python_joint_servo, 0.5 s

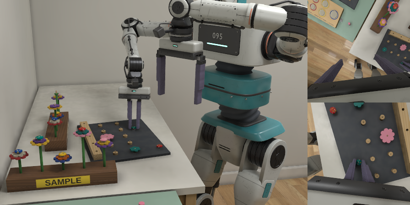R joints 92 73 -120 131 68 -60 16, 334 -272 25, 11 11 -99, 73 -69 0, 21. L joints 113 33 -96 95 -70 95 -108, 460 138 281, 0 0 -100, 17 -99 0, 128. Torso joints 380. Camera 1198 937 602, -60 -74 -30, -78 62 1
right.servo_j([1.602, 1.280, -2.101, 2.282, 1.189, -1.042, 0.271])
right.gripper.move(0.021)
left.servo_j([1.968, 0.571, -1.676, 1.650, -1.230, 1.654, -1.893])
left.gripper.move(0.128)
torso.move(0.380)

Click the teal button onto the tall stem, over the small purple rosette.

right.servo_j([1.724, 1.281, -1.970, 2.223, 1.400, -1.194, 0.302])
right.gripper.move(0.013)
